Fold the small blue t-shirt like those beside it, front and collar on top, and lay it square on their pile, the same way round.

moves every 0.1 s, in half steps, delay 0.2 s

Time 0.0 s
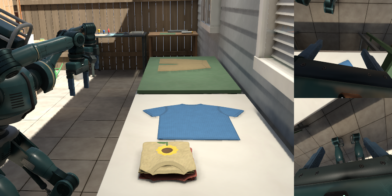C517 R426591562500600500472500404110e379549505 L424587651500600500528499596110e377550706

hold
B503502501
B510506505
B520512510
B530518514
B538523518
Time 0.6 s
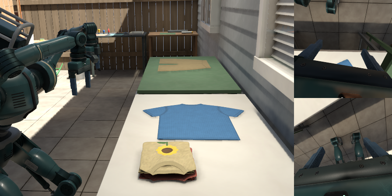C517 R431591565500600500473500404110e385549507 L428587653501600501526499596110e381550709

B545528521
B549531524
B552533525
B554534526
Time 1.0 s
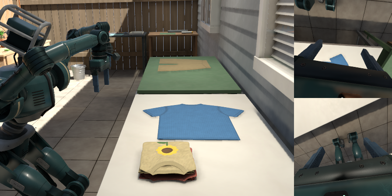C517 R455591577500600500479500402110e412549517 L446587666500600501520499598110e395550718

B553534526
B551532525
B547529523
B542526520
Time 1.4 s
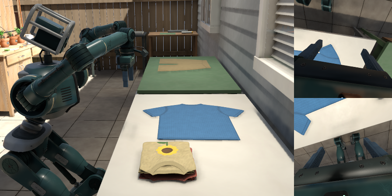C517 R483591596500600500487500401110e445549532 L467588683500600500512500599110e412550731

B534521517
B525515512
B516510508
hold
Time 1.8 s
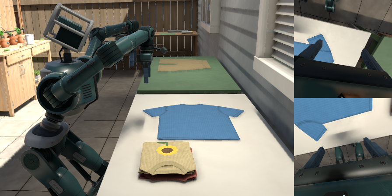C517 R500592609499600500493500400110e466549543 L480588695500600500507500600110e422550740

hold
hold
hold
hold
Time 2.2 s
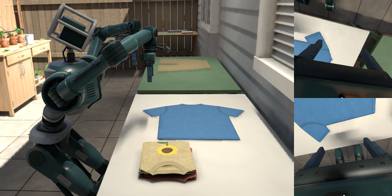C517 R501591610500600500493500400110e468549544 L480587696500600501507499600110e423550741

hold
hold
B504500500
B517500499
B532500497
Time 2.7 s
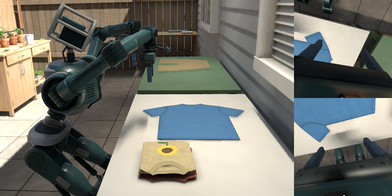C517 R502591610500600500493500400110e468549544 L481587697500600501507499600110e423550741

B543500497
B544500497
B536500497
B520500498
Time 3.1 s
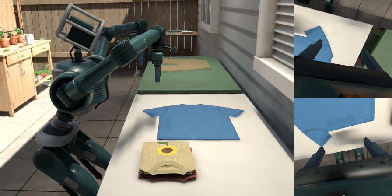C517 R516592608500600500492500400110e484549542 L496588695500600501507499600110e441550739

hold
hold
hold
hold
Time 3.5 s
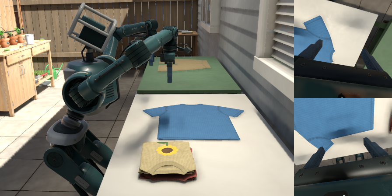C517 R524592607499600500492500400110e489549541 L505588694500600501508499600110e447550739

hold
hold
hold
hold
L500502504498498500500
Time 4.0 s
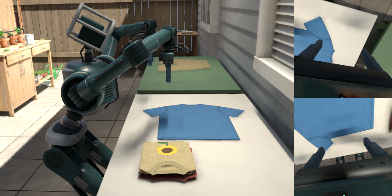C517 R523591607500600500492500400110e489549541 L503587694500600501508499600110e446550739

L497504508498496500500
L497506512496492500500e487510507
L495508514494490498500e483514511
L495510516492490497500e481520515
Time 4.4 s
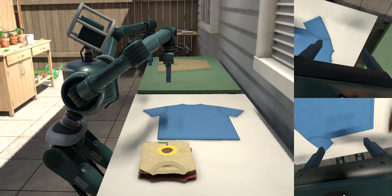C517 R523591607500600500492500400110e489549541 L503588695500600499505501600110e445552740

L495512518492488497500e481524515
L495516518490486499500e481530517
L495520516488486499500e483536519
L495524514486486499500e483540521
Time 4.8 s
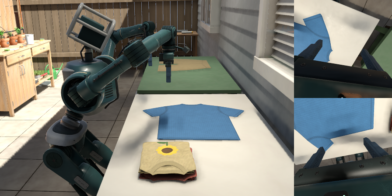C517 R523591607500600500492500400110e489549541 L502591699502600492495508600110e441558743

L495526512486488499500e485544519
L496528506484488501500e493548518
L498532498484490501500e495552518
L501534492484492501500e503554516
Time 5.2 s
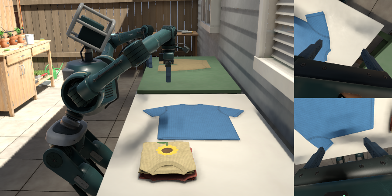C517 R523592607500600500492500400110e489549541 L501596701504598483487518598110e438565747

L501536484482494503500e509558515
L504536474482496503500e515556511
L506534466484498503500e526554508
L507530458486502505500e534550506
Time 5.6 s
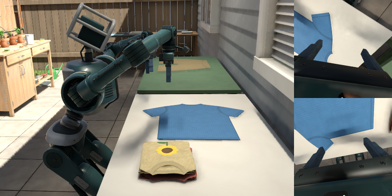C517 R523591607500600500492500400110e489549541 L501604699504595469481531593110e438577751

L505526452488504503500e540544503
L506524446492506503500e546542499
L504522442494510504500e553536493
Re500496498 L502518440496512504500e555522492
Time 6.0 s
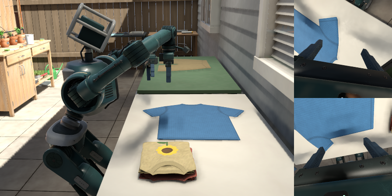C517 R523591607500600500492500400110e489549541 L503611687500591459482540590110e448591752

Re498500500 L500516438498512502500e557512488
Re498500504 L498512436502514500500e561504484
L496512442506514500500e561496482
Re498496498 L493510447508514501500e557486480
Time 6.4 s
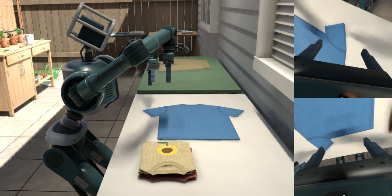C517 R523591607500600500492500400110e489549541 L503615675495591458489541590110e457594750

Re502506500 L489510453510514499500e551476479
L489510459514512497500e548468475
L490510467516510497500e544464475
L490510473516508497500e538462474
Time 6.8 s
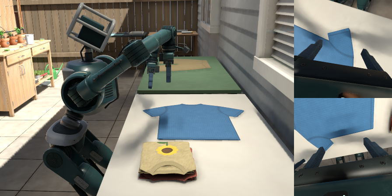C517 R523591607500600500492500400110e489549541 L501617663492594468500532595110e473589744

L489510479516506495500e530462478
L493508485516506495500e526462478
L495508492516504495500e519462479
L494508496516502495500e513460481
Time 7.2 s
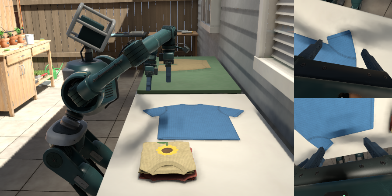C517 R523591607500600500492500400110e489549541 L499619658493598481506519598110e480581738

L496506498516502495500e513460479
L498506502514502495500e509466483
L498506504510500495500e503474488
L498504504508500495500e501476490
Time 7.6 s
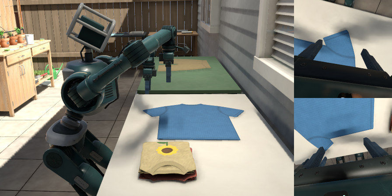C517 R523591607500600500492500400110e489549541 L499621658497600493508507599110e483572734

L500502502508500497500
L500502502506500498500e503486492
Le498490496
hold
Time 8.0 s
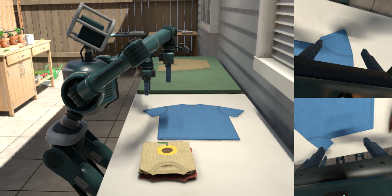C517 R523591607500600500492500400110e489549541 L498622658500600499508501600110e484569733

hold
R493512480500500500495 L500506500500500500495
R487524459500500500488 L500512498500500500488
R484534445 L500514496
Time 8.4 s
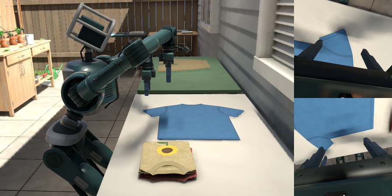C517 R523592606500600500492500400106e489549539 L498622658500600500508500600105e484568732

R482540441500500500491 L500518496500500500491
R480546437 L498520496
R478552434500500500491 L498520496500500500491
R478556438e474526440 L500522496
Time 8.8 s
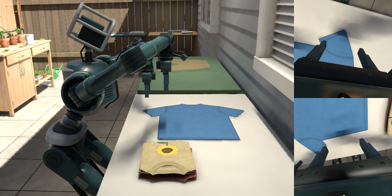C517 R519601592500600500492500400089e485554525 L498626658500600500508500600089e485569732

R482560443498500500490e476526446 L498524496502500500490
R484564447e479532453 L498522496
R483568451500500502491e481534457 L500522496500500500491
R485566459 L500524496
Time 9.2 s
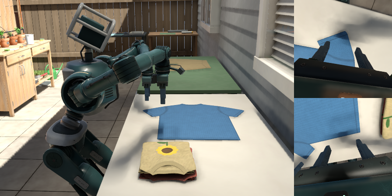C517 R514615579500600500492500400071e480561513 L498631657500600501508499600070e487570730

R488566465500500500492 L498522496500500500492
R492564471 L498520496
R493558478498500500496 L500518496500500500496
R495552486 L500516498
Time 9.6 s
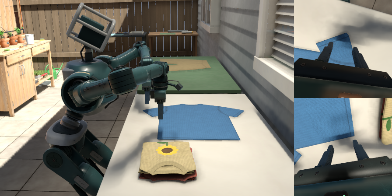C517 R512629571500600500492500400055e476569505 L498636656500600501508499600054e489572729

R497542490 L500512498
R498524494 L500506498
R498506498
L500500500
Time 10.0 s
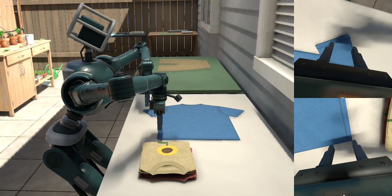C517 R511638569500600500492500400051e476573503 L498639655500600501508499600050e490573729

R500500500
R500502500 L500502500
R500512502e502498502 L502512498
R500522506500498498500e506502504 L504522496
R500526506e506508502 L504526494
